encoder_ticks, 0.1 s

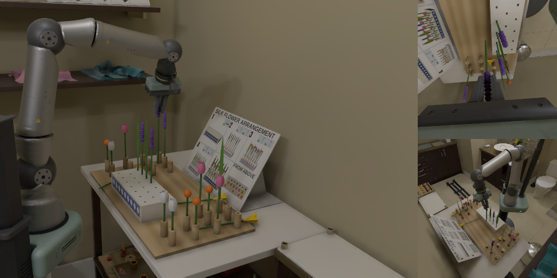R joints 32 3 -16 99 23 79 -97, 385 -249 321, 27 26 -93, -69 72 0, 13. Torso joints 490. Camera -920 -733 670, 93 21 -31, 24 -97 4
2413,2086,1867,3176,2315,2951,949,13,490

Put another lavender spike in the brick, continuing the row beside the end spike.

2452,2062,1833,3202,2302,2976,882,11,490
